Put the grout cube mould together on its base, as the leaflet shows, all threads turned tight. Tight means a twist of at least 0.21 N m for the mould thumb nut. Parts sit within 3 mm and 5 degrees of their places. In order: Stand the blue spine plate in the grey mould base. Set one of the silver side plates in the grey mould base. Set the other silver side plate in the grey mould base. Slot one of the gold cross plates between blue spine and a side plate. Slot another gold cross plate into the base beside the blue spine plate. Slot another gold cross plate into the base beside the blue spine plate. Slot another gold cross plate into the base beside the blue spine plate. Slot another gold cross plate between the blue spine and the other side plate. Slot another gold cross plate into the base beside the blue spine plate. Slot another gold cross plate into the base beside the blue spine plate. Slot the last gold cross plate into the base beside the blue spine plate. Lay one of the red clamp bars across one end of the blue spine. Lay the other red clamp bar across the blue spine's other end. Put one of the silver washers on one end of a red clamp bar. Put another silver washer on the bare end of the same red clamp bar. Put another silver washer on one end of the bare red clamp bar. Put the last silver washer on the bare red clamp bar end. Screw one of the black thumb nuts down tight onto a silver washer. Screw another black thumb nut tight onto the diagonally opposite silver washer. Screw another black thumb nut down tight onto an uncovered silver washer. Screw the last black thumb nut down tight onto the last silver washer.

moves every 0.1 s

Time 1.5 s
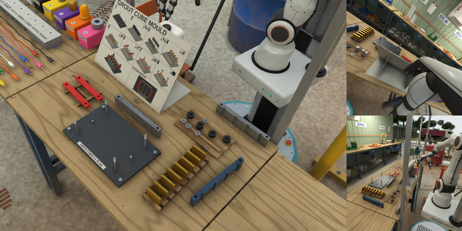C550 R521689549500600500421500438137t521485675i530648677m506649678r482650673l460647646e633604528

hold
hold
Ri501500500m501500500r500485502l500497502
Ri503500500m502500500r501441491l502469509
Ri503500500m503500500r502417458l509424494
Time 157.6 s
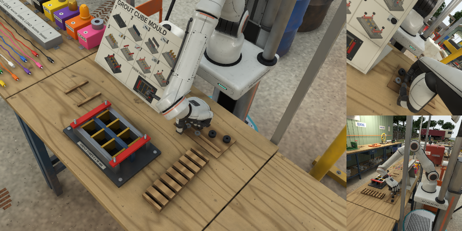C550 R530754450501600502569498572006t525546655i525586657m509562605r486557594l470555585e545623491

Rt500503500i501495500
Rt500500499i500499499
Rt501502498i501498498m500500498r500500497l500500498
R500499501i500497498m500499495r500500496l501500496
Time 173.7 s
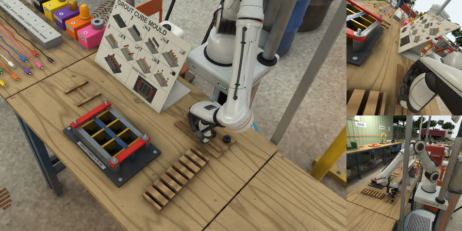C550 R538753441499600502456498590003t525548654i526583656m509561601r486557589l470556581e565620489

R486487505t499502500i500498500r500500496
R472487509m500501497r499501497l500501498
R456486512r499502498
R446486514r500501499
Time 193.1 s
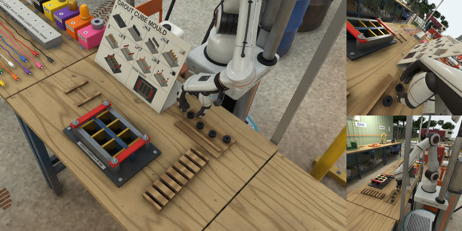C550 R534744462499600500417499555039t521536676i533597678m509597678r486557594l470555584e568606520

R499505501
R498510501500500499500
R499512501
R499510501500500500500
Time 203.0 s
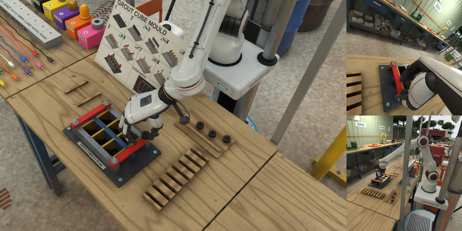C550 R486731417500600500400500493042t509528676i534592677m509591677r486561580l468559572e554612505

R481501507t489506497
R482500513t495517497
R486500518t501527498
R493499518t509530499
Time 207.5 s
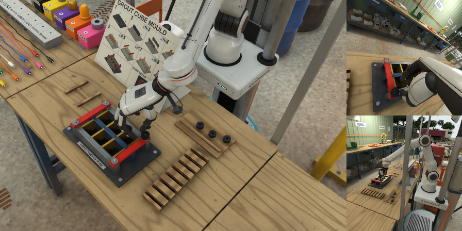C550 R484732426501600500400501492026t516546674i534594678m509593678r486557594l469555584e554609511

R515500488501500500500t503489503
R508500484t506492502
R499500482t508497501
R491500485t507501500
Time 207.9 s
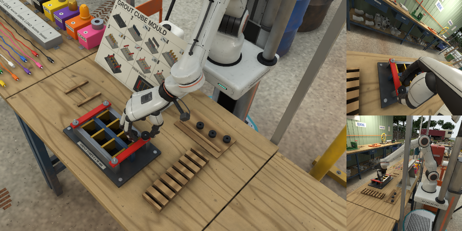C550 R488732420501600501400501492041t518532678i534594678m509593678r486557594l469555584e554611507

R485499490t506505500
R483499500t503506499
R483499508t501509499
R487499515t498510498
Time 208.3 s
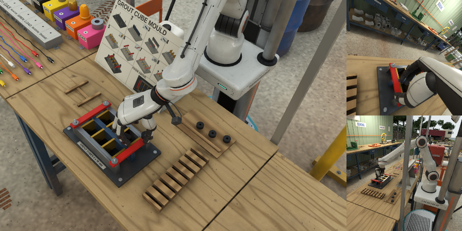C550 R482732418502600501400502492039t529533678i534594678m509593678r486557594l469555584e551613505

R493500520t493509498
R501500522t490505499
R510501520t488498501
R516502512t490493502
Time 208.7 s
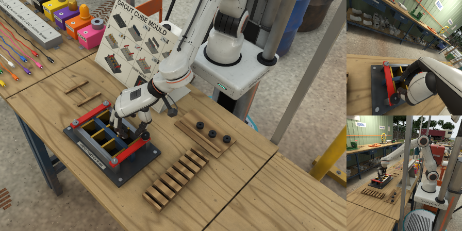C550 R480732425502600500400502493022t523550674i534594678m509593678r486557594l469555584e553610509

R520502504t493489502
R519501496t497487502
R515500489t501487502
R508499483t505491502
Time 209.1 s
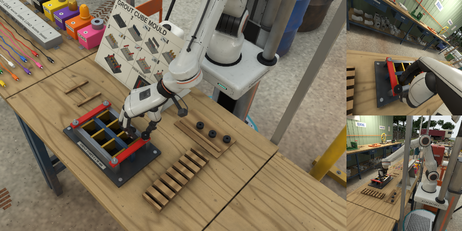C550 R487732424501600501400501492035t513538676i534594678m509593678r486557594l469555584e555610510

R500499482t507496501
R491500485t507501501
R484500491t506504500
R481499499t504506499
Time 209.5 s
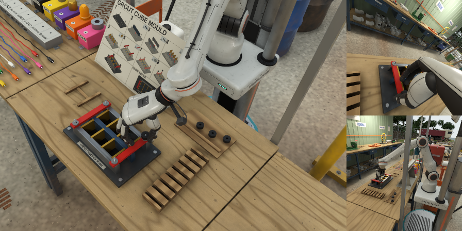C550 R485732417502600501400502492042t522530678i534594678m509593678r486557594l469555584e553613504

R481499508t501509499
R486499516t498510498
R493499522t494509498
R502500524t491504499
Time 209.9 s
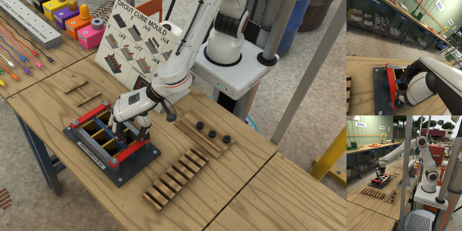C550 R479732421502600501400502492028t528544676i534594678m509593678r486557594l469555584e551612506

R511501520t490498500
R517501513t492494501
R521501505t495491502
R520500495t499491502
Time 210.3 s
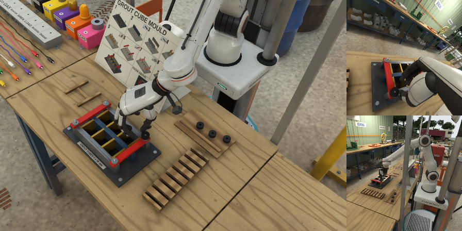C550 R484732427501600500400501492030t517543676i534594678m509593678r486557594l469555584e554610511

R515500488t501494501
R508500483t505495501
R499500481t506498501
R490499484t507502500
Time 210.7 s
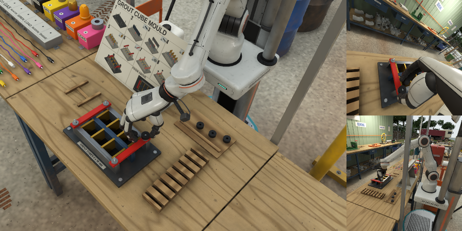C550 R488732420501600501400501492040t518533677i534594678m509593678r486557594l469555584e554611507

R483499490t505505500
R480499499t503507499
R481499508t500509499
R486499516t498507499
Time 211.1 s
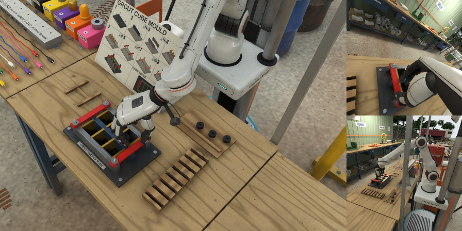C550 R481732418502600501400502492036t527536677i534594678m509593678r486557594l469555584e551613504

R493499521t494506499
R502500525t490504499
R511501521t490498500
R517501513t493494501
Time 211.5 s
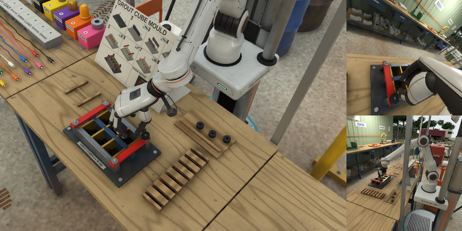C550 R480732426502600500400502492024t522549675i534594678m509593678r486557594l469555584e552610510

R521501505t495491501
R522500495t499491501
R522499487t502492501
R517499487t504495501
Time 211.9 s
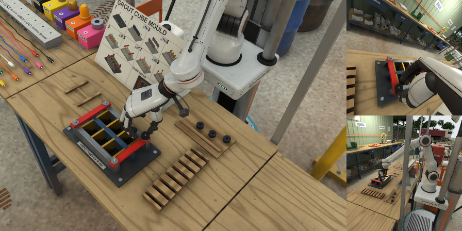C550 R489732424501600500400501492035t517538676i534594678m509593678r486557594l469555584e555610510

R508500494t504499501
Rt503502500
R500499502t502503500
hold
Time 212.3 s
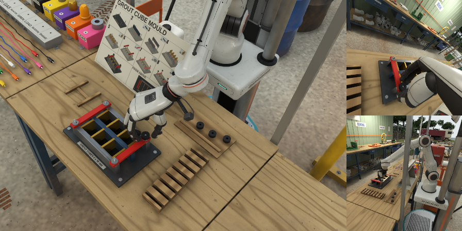C550 R491732422501600501400501492035t521538677i534594678m509593678r486557594l469555584e556610509

hold
R500499501t500503500i500496500m500497500
Rt500505500i500494500m500494500
Rt500505500i500494500
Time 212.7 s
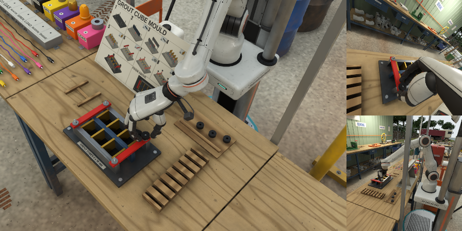C550 R491732422501600501400501492026t521543677i534589678m509590678r486557594l469555584e556610509

Rt500505500i500494500m500494500
Rt500505500i500494500m500500499
Rt500505498i499496498m500496498l501500500
Rt501516495i498492497m500491496r500501497l501501497
Rt502521493i498490496m500488496r500500496l501501496
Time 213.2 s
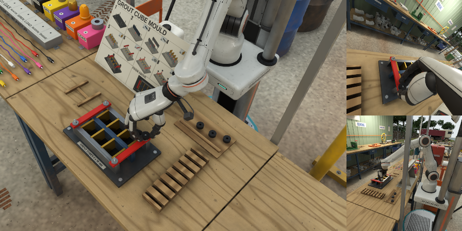C550 R491732422501600501400501492021t521545676i534586678m509588678r486557593l470555583e556610509

R501499501500501500500t502520494r500500496
R500499501500508500500i498489497r500500496l501501496
R500499501500516500500r500500496
R501499501500519500500i498490497r500501496l501501497
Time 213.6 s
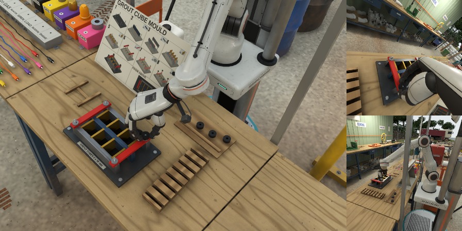C550 R491732422501600500400501505019t520546676i534585678m509588678r486557587l470557578e555611506

R501499502500519500500r500501496l500501497
R501499502500519499500t505521493m499488495r500501496l500501497
R501499502500520499500t505520494r499501496l500501497
R501499502500519499500t506520494i498490496r499501497l500501497
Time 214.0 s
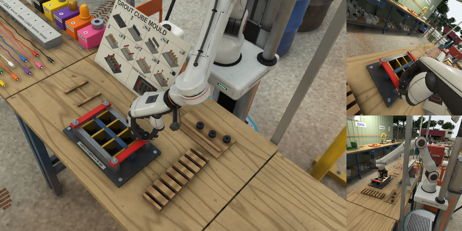C550 R491732422501600499406502533019t519547676i534585678m509588678r486558582l470558574e554615500

R501499501501519499500t507523493i497488496m499487495r499501497
R501499502501520499500t507526491i497487495m499485494r500502498l500501499
R501499502500520500500t508527491i497486495
R501499502500520500500r500502499
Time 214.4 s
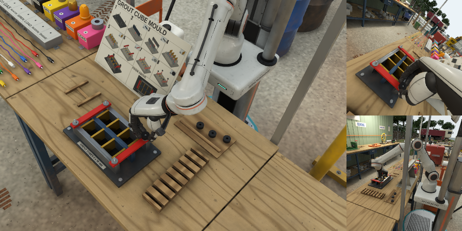C550 R491733422501600499420501559017t519547676i535585678m508587678r486560580l469560572e551619493

R501499502500519499500
R500499502500520499500
R501499502500520499500
R501499502500520499500
